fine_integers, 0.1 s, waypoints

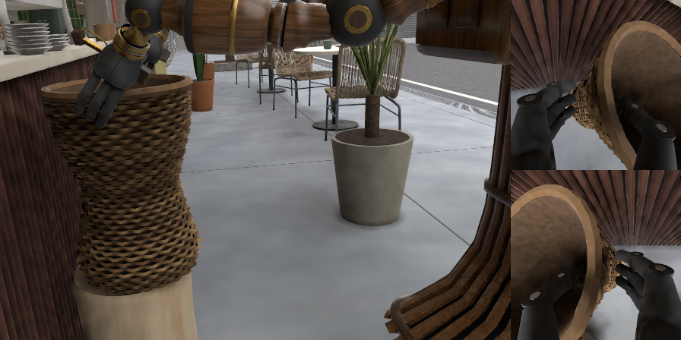R 817 -396 849, 50 39 -77, 17 -92 -35, 59, tips 0 -39 145, 23 38 147, 0 38 147, -23 38 147. L 833 -70 848, 52 -46 -72, -30 -89 35, 66, tips 0 45 144, 23 -39 146, 0 -39 147, -23 -39 146. Camera 641 877 988, -11 -95 -30, -99 13 -5
81719,-39609,84934,-26353,-922,-7682,5881,0,-3863,14518,2303,3775,14651,0,3788,14681,-2303,3769,14674,83309,-6999,84811,25525,-2505,8420,6637,0,4543,14432,2303,-3865,14640,0,-3864,14655,-2303,-3869,14641

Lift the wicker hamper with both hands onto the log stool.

80591,-40476,87934,-26383,-931,-7674,6652,0,-4324,14481,2303,4195,14624,0,4166,14627,-2303,4159,14643,82444,-5884,88811,25509,-2583,8391,6946,0,4455,14474,2303,-4180,14636,0,-4194,14646,-2303,-4093,14629
